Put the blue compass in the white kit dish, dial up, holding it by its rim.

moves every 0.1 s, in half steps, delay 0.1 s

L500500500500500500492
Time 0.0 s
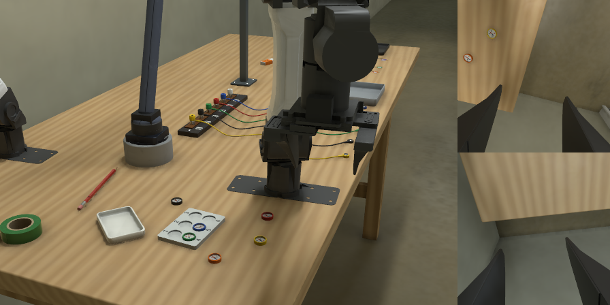C523 R355585445501600501595499468075 L530576419499600500595501469075

L485504505498490501500
L461510513496474501492
L426522521493458501500
L385534532493444501491
L362544542490434501500
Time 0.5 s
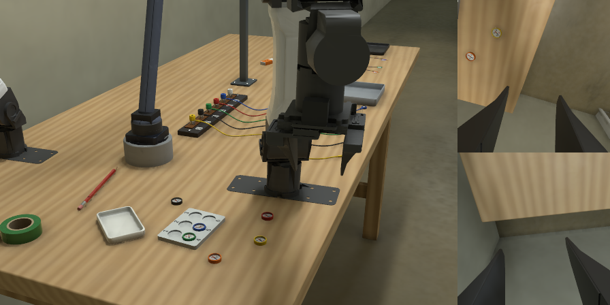C523 R355585445501600500595499468075 L524578421499600500597501477050

L354550548489426502492
L356556550487418503500
L361560550488414505492
L366566546487412506500
L371576540487412509495
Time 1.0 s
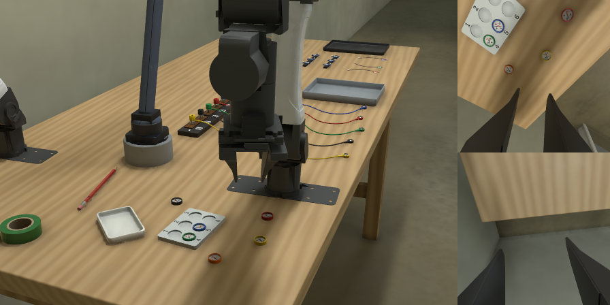C523 R355585445501600500595499468075 L501587432498600498600502508034

L391588538491420508500
L418598539497432503500
L449596539503446497500
L477582535505462493500
L494562526505474493500
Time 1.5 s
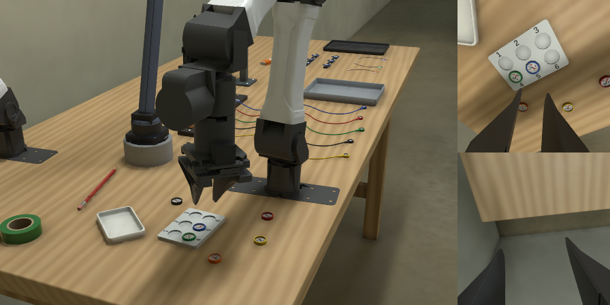C523 R355585445501600500595499468075 L488601441499600499593501537029

L500542516503484495500
hold
hold
L496510498
L488506492500500500500
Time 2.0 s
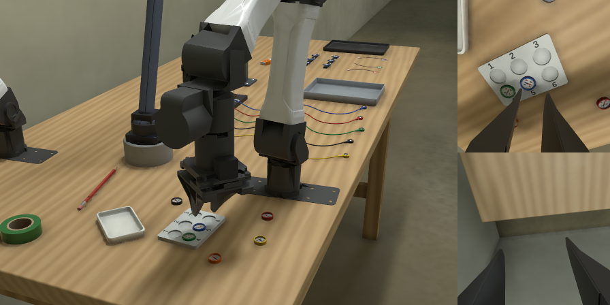C523 R355585445501600500595499468075 L488605443500600500590500543029

L480504488500500503500
L479514491503500503500
L479524494504500502500
L482528494504500502500
L485530497
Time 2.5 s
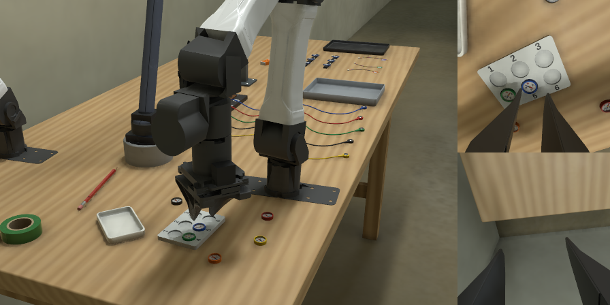C523 R355585445501600500595499468075 L487608443501600503590498543029

L487528500503500500500
L493526504
L497526508504500499500
L498526510
L501522510504498499500
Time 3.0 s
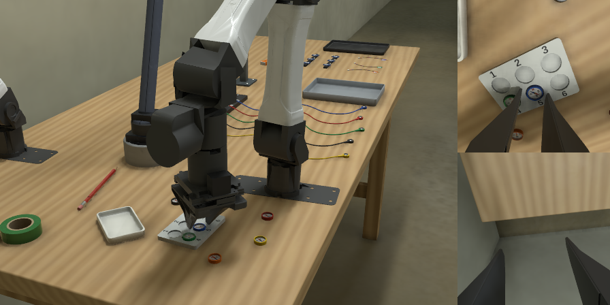C523 R355585445501600500595499468075 L486611442501600503590497543029

L501520510506498498500
L501518510
hold
hold
L501518510504498499488
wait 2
L501518510504498499496
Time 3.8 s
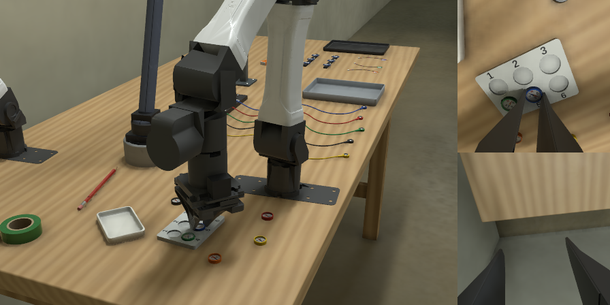C523 R355585445501600500595499468075 L486611442501600504590497543019

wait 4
L495492507503498500500
L488468505501498502500
L474452512504498499500
L450440519507500496500
L411438516503504500500
L378448515501508504500
L359470513501512504500
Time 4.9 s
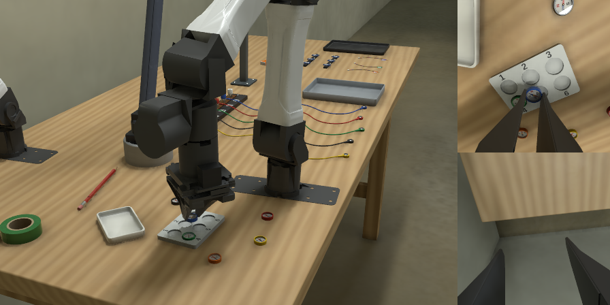C523 R355585445501600500595499468075 L480604443501600503592498540019

L350492510500516506500
L355512503498516510500
L370532498495516510500
L408554503500512506500
L447568509503508500500
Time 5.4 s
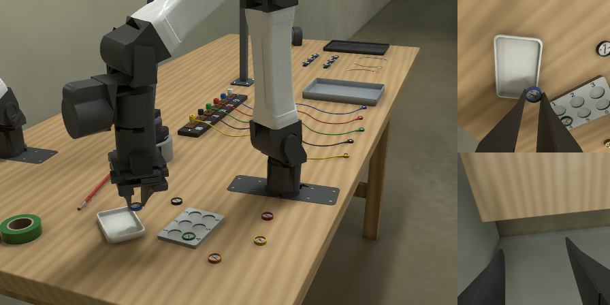C523 R355585445501600500595499468075 L458604445499600503596500529019

L478566511505504496500
L496554514506500495500
L503540513
hold
L506524513
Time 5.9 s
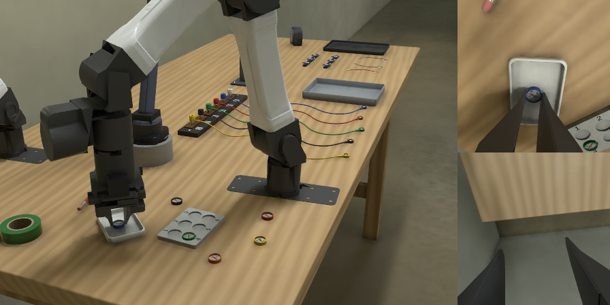C523 R355585445501600500595499468075 L454611445500600503596499526019

hold
L506522513505500496511
L503520510
L501514510
L495506507503500497500
L492498507
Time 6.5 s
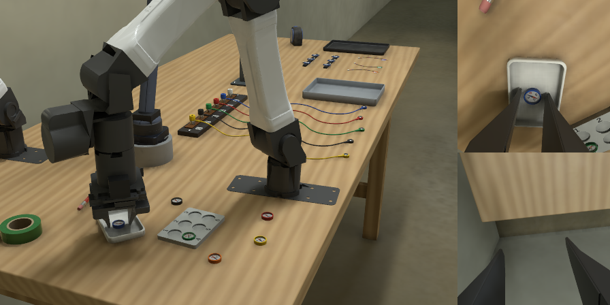C523 R355585445501600500595499468075 L454612446500600504596499526030

L494478505503500500500
L499454508
L519426516506500495500
L539398521508500491523
L549370526
L552354527503502500532
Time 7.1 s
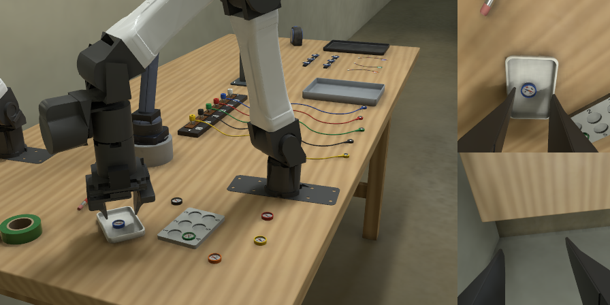C523 R355585445501600500595499468075 L456604447503600505596495526053

L546360523498502507500
L538380517495500512500
L532414512495500510500
L522446507
hold
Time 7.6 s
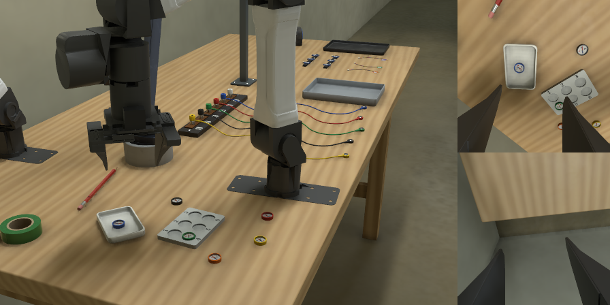C523 R355585445501600500595499468075 L462586449498600502596501527075

hold
L502486499
hold
hold
hold
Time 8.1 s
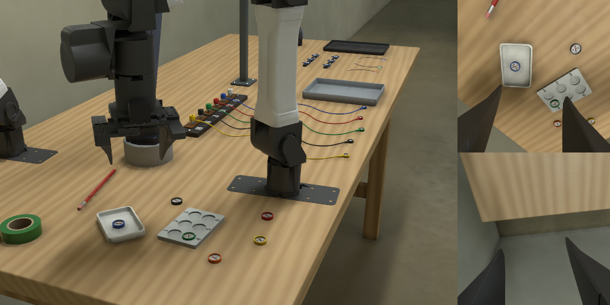C523 R355585445501600500595499468075 L463585450499600503596500527075

hold
hold
hold
hold
hold
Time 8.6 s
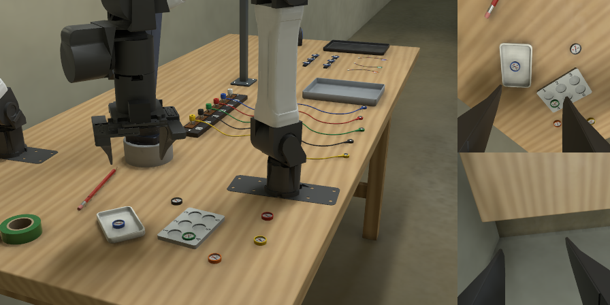C523 R355585445501600500595499468075 L463585450499600503596500527075

done
